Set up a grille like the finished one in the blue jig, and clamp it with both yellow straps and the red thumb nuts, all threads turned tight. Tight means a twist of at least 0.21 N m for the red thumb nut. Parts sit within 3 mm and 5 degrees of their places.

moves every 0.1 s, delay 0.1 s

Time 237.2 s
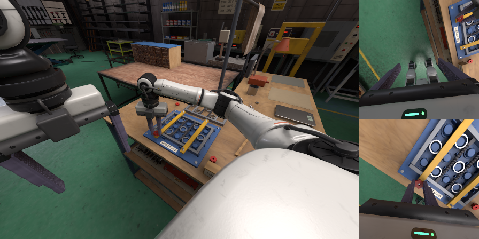C539 R475613359500600500597500476027e547560341 L456567289500600500575500567128e407509232 E457539

R500500500500559500500
R500500500500558500500
R500500500501558500500
R500500500501554500511
R500500500501534500500
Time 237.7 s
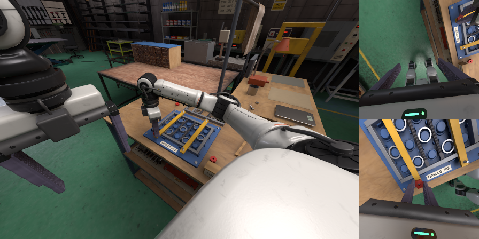C540 R475613359500600500514500401027e546563340 L456567289500600500575500567128e407509232 E457539

R500500500501513500500
hold
hold
R500500500500499500500
hold
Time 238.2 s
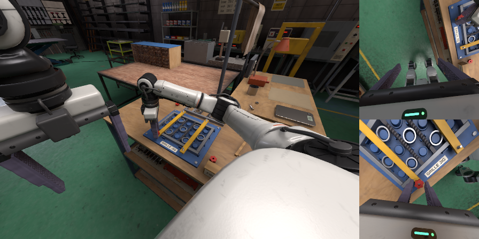C539 R475613359500600500503500400038e546564340 L456567289500600500575500567128e407509232 E457539

hold
R500496501
R500491501
R500483500
R500478499
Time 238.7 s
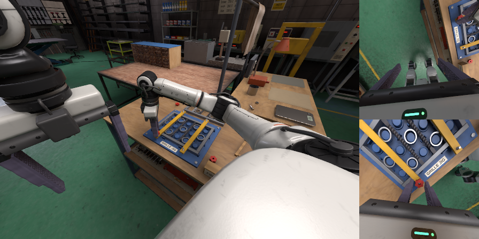C539 R475609359500600500504500400038e545562340 L456567289500600500575500567128e407509232 E457539

R500482499e499489503
R500490500e500489503
R500496501
hold
hold
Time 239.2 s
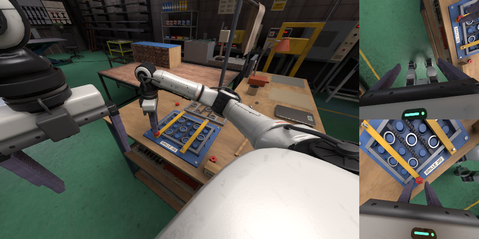C539 R475604359500600500504500400038e545558341 L456567289500600500575500567128e407509232 E457539

B502500504
B507500516
B514500533
R498501500 B521501549
L498501500 B526502560
R498500499 L498500499 B528502565
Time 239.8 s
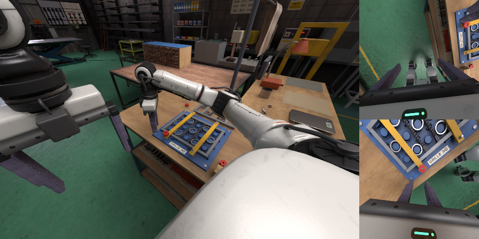C539 R475604359500600500504500400038e545558341 L456567289500600500575500567128e407509232 E457539

B528501566
B526501561
B522501551
L501500500 B516501537
R501499500 B509501520
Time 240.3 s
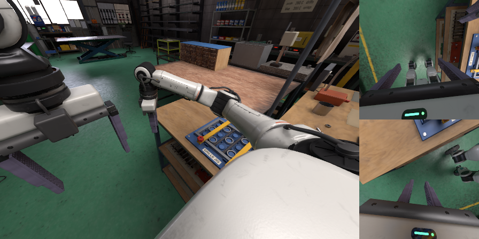C540 R475604359500600500504500400038e545558341 L456567289500600500575500567128e407509232 E457539

R502499500 B505500502
R503500501 L502500500 B511500483
B523499466
R500502502 L499501503 B536498451
L499501503 B545498441
